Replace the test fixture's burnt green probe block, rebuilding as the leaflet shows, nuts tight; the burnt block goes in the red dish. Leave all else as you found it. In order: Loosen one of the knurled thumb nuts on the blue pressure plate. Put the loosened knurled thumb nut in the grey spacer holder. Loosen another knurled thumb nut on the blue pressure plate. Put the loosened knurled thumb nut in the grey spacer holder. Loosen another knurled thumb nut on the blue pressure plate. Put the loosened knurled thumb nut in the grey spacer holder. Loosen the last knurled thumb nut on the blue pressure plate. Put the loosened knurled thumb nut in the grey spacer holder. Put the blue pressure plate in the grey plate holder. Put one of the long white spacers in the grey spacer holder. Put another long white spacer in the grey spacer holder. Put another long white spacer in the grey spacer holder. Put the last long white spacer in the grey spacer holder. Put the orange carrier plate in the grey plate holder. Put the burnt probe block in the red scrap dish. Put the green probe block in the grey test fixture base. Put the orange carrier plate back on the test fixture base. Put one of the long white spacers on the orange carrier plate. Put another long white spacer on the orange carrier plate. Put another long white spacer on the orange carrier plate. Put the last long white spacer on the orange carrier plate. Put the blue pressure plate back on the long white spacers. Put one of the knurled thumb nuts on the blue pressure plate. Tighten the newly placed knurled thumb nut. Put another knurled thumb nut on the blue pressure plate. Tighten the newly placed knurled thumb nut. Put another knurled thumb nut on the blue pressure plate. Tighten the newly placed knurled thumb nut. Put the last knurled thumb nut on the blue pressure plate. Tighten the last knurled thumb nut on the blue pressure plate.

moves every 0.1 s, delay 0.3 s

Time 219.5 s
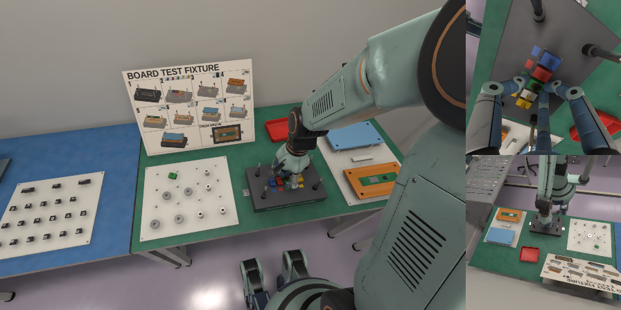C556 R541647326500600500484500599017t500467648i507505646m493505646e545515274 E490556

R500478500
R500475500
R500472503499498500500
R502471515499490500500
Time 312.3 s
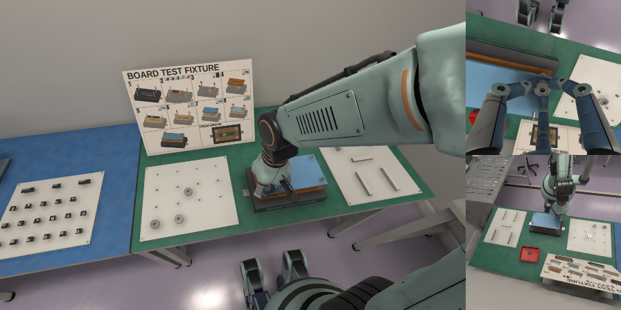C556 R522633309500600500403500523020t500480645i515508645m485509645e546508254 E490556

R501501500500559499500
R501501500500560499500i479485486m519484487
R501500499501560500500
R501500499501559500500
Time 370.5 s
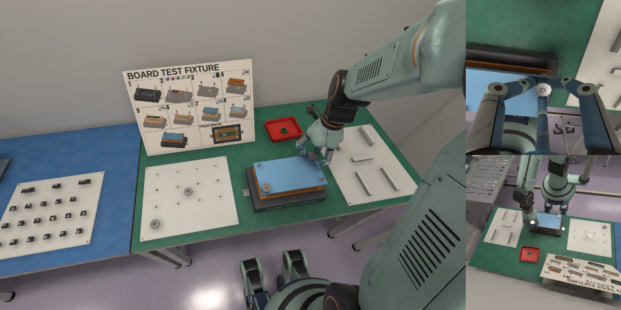C556 R561633336500600500600500498033t500476646i521513646m478511647e550514271 E490556

R500500500500443501500i501500500
R500500500500442500500
R500500500500443500500
R500500500500444501500
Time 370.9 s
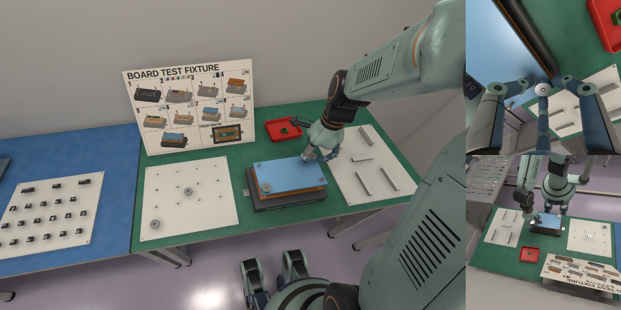C556 R561633336500600500574500567035t500475647i522513647m478513647e550514271 E490556

R500500500500443501500
R500500500500443500500
R500500500500442500500
R500500500500442500500
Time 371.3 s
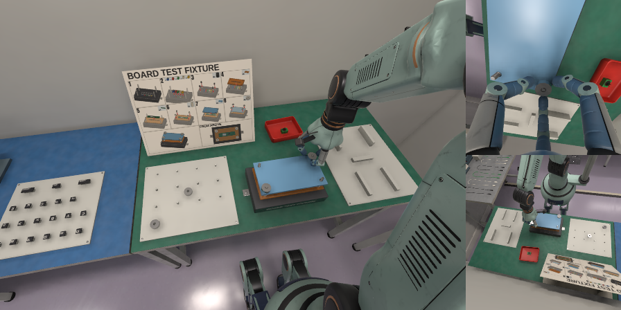C556 R561633336500600500488500599035t500475647i523513647m478513647e550514271 E490556

R500500500500443500500
R500500500500443500500
R500500500500444500500
R500500500500443500500
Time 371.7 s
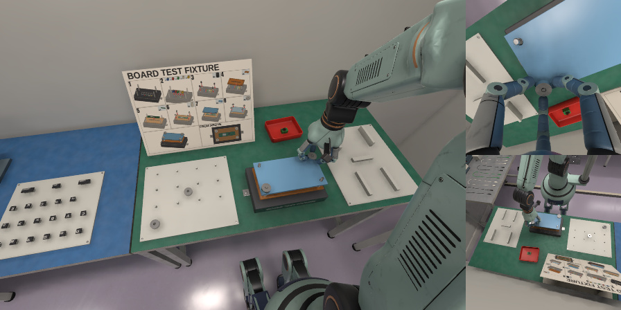C556 R561633336500600500416500554035t500475647i523513647m478513647e550513271 E490556

R500500500500442500500
R500500500500443501500
R500500500500443501500
R500500500500447500500
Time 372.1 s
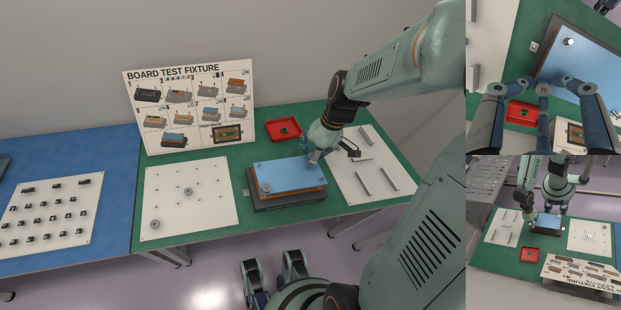C556 R561633336500600500404500473035t500475647i523513647m478513647e550513271 E490556

R500500500500466500500
R500500500500488500500
hold
hold
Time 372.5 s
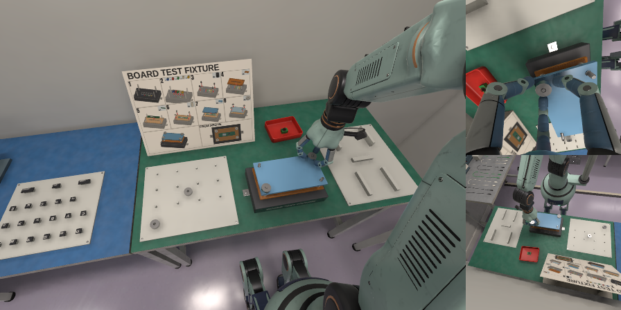C556 R561633336500600500446500416035t500475647i523513647m478513647e550514271 E490556

Rt500505500i495498500m504498500
hold
Rt500506500i495498500m504498500
Rt500505500i495497500m504498500
Rt500502499i497498499m503498499
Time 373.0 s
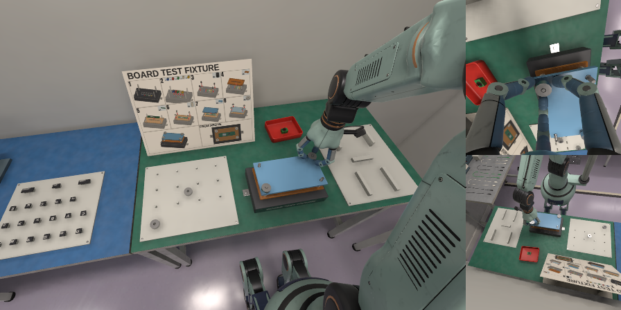C556 R561633336500600500447500415029t500478647i520511647m480511647e550514271 E490556

Rt500509495i487493493m512493493
Rt500517491i479487486m521488487
Rt500520489i475485483m525485484
R500499500500513500500
R500499500500537500500t500517491i480487487m521487487
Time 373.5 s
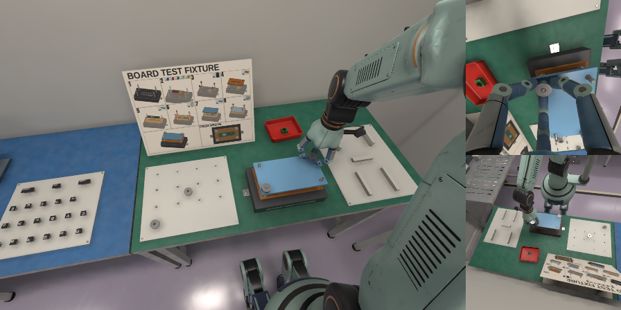C556 R561633336500600500447500415023t500481646i517510647m483510646e550514271 E490556

R500499500500554499500t500513494i484490491m515489491
R500499500500558499500t500515492i481488488m517488489
R501499500500560500500t500517491i479487486m520486487
R501499500500560500500t500520490i476486484m522485485
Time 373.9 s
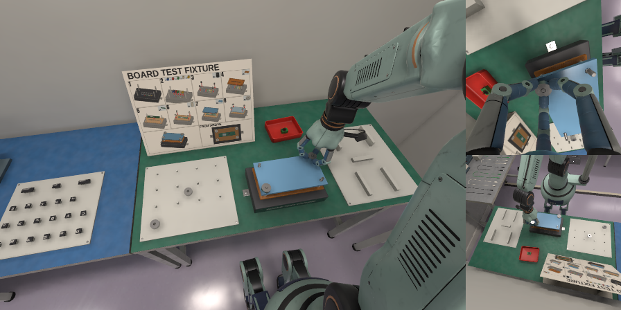C556 R561634336500600500420500440020t500482646i516509646m485510645e550514271 E490556

R501499500500560500500t500519490
R500499500500559499500m522484485
R500499500500560499500
R501499501500560500500
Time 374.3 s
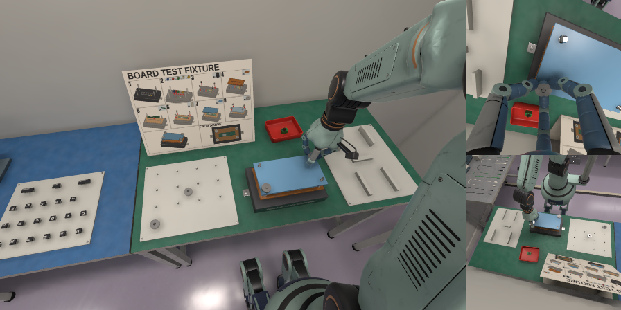C556 R561634336500600500403500525020t500482646i516509646m485510645e550514271 E490556

R501499500500559500500
R501499500500559500500
R500499500500559500500
R500499500500560499500
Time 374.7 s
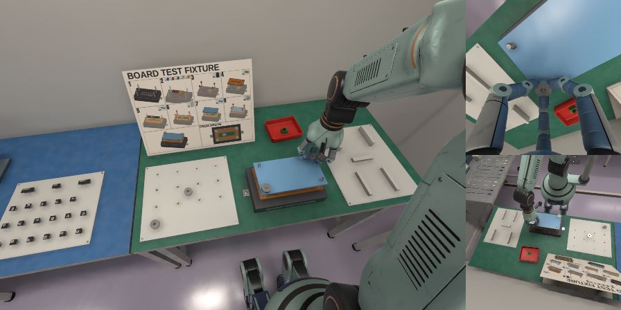C556 R561634336500600500459500591020t500482646i516509646m485510645e550514272 E490556

R500499500500560499500
R500499500500559500500m521483485
R501499500500559500500
R501499500500559499500
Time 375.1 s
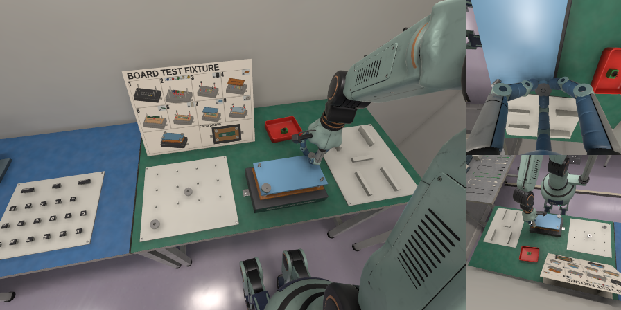C556 R561634336500600500546500589020t500482646i516509646m485510645e550514272 E490556

R500499500500560499500
R500499500500560500500
R500499500500559500500
R500499500500559499500
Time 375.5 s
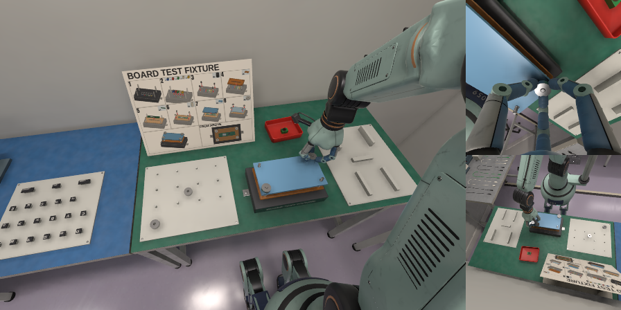C556 R562634336500600500595500531020t500482646i516509645m484509645e550514272 E490556

R500499500500559499500
R500499500500559499500
R500499500500546499500t500520489i478485485
R500499500500523500500
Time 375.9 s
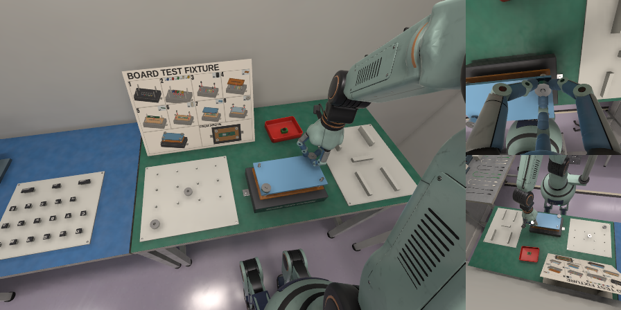C556 R561634336500600500583500445020t500482646i515509645m484509645e550514272 E490556

Rt500518491i481487487m519485487
Rt500514493i485489491m514488491
hold
hold
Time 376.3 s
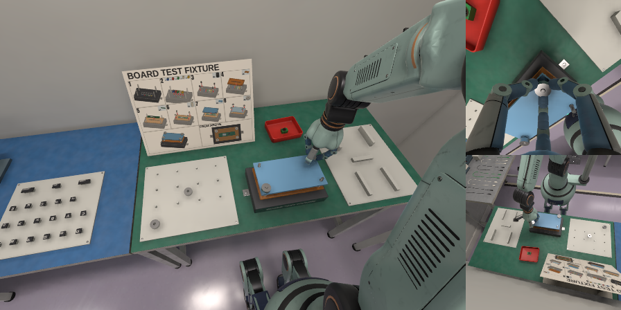C556 R561634336500600500533500406020t500482646i515509646m484509646e550514272 E490556

R500499501
R500498501
Rt500515493i484488490m516487490
Rt500517491i481487488m519486488
Rt500519490i479485486m521484486
Rt500520489i478485484m522484484
Rt500516492i483488489m517487489
R500498501500499500500t500505498i494496497m506495497
R500498501500497500500t500499500i501501500m499501500
R500498501500488500500t500497500i503501500m497502500
R500499500500477500500t500495500i504502500m496502500
R500500500500462500500
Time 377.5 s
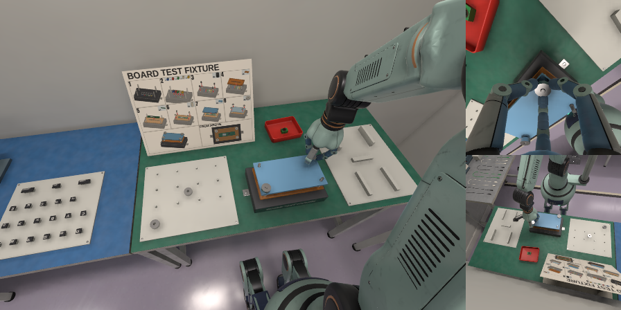C556 R561634336500600500534500406022t500481646i516510646m483509646e550514272 E490556

R500500500500449500500i503501500
R500500500500444500500t500498500i502501500m499501500
R500500499500444501500i502501500m499501500
R500500499500443501500
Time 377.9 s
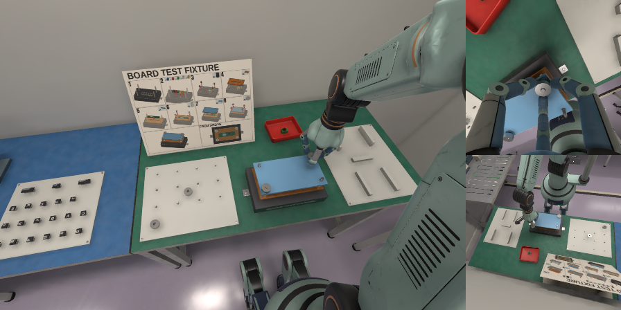C556 R562633336500600500572500430031t500476646i520512646m479511646e550514272 E490556

R500500500500443501500
R500500500500443500500
R500500500500444500500
R500500500500444501500
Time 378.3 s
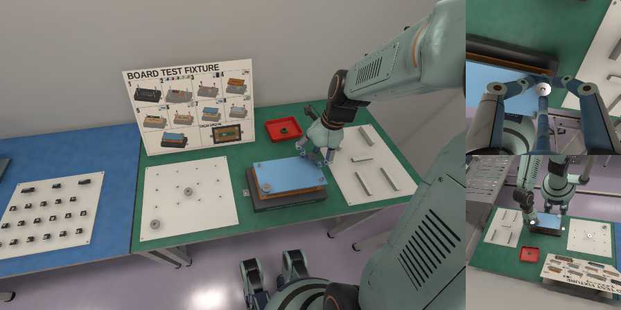C556 R561633336500600500600500509034t500475646i522513646m478512646e550514271 E490556

R500500500500443501500t500499500
R500500500500442500500
R500500500500443500500
R500500500500443500500
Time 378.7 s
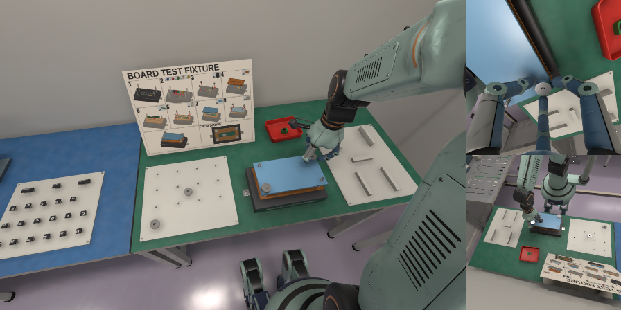C556 R561633336500600500568500574035t500475646i522513646m478512646e550513271 E490556

R500500500500443500500
R500500500499443501500
R500500500499443501500
R500500501500443500500
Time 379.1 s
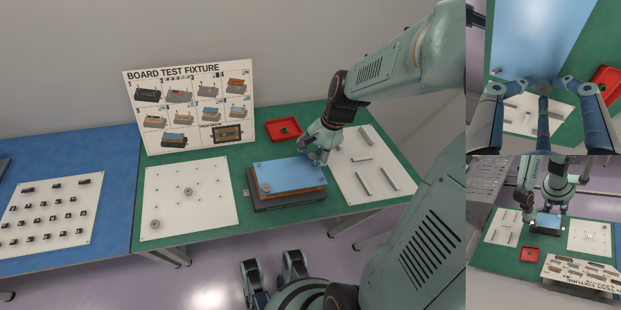C556 R561633336500600500477500597035t500474646i522513646m478512646e550513271 E490556

R500500500501444500500
R500500500500443500500
R500500500500443500500
R500500500500443501500
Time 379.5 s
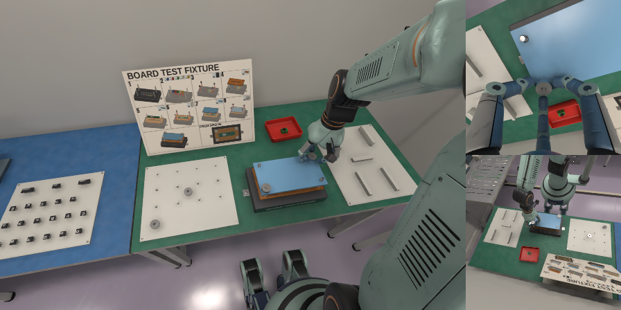C556 R561633336500600500411500545035t500474646i522513646m478512646e550514271 E490556

R500500500500444501500
R500500500500443500500
R500500500500446500500
R500500500500467500500
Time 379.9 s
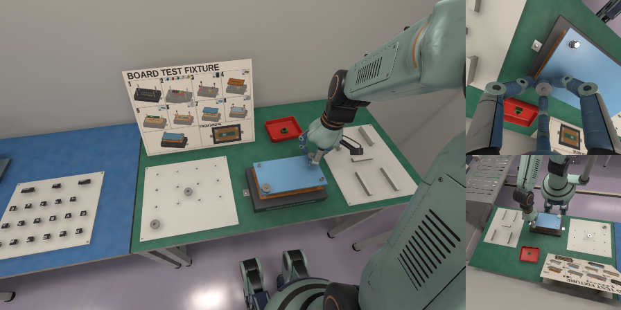C556 R561633336500600500404500472035t500474646i522513646m478512646e550514271 E490556

hold
hold
hold
hold
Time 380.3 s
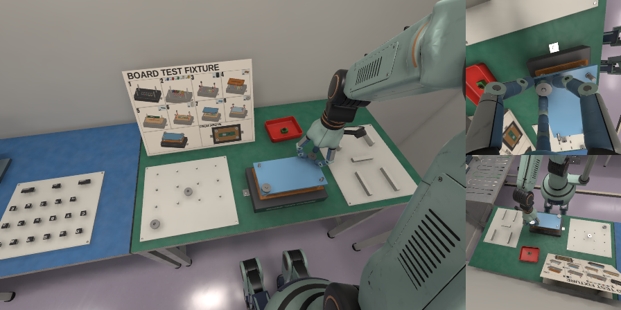C556 R561633336500600500446500416035t500474646i522513646m478512646e550514271 E490556

hold
R500501500
hold
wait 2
Rt500509500i497498500m504498500
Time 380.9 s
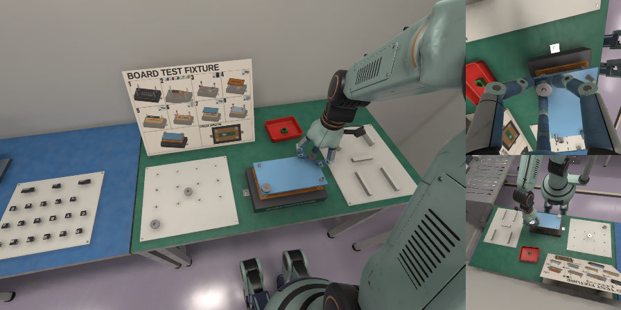C556 R561633336500600500446500416035t500474646i522513646m478512646e550514272 E490556

hold
Rt500504500i497498500
Rt500503500i497498500m504498500
Rt500499500i497498500m501499500
Ri497498500m499500500
Rt500504499i496498499m505497498
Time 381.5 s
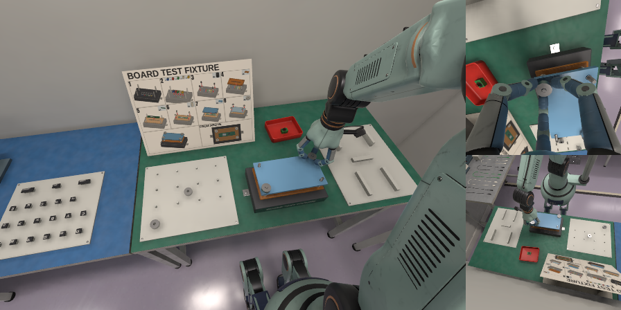C556 R561633336500600500446500416026t500481646i519511646m481511646e550514272 E490556

Rt500512495i487493493m515492493
Rt500513495i486492492m517491492
Rt500513493i484490490m518490490
R500500499500513500500t500514493i483490490m519489490
R500500499500537500500
R500500500500553500500m518490490
R500500500500558499500t500516492i480489488m520489488
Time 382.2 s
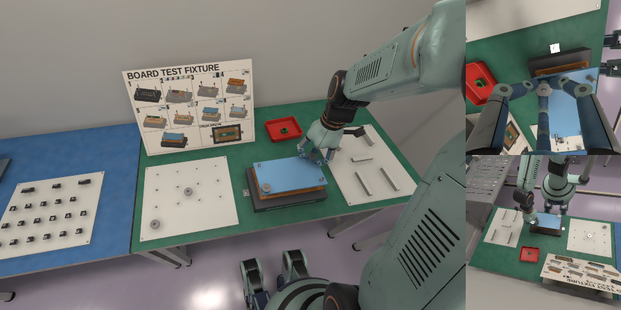C556 R561634336500600500446500416021t500483646i516510646m483510646e550514272 E490556

R500500499500560499500t500518491i477488486m522487486
R500500499500559500500t500520489i475487484m524486484
R500499500500560500500m524486484
R500499500500560500500
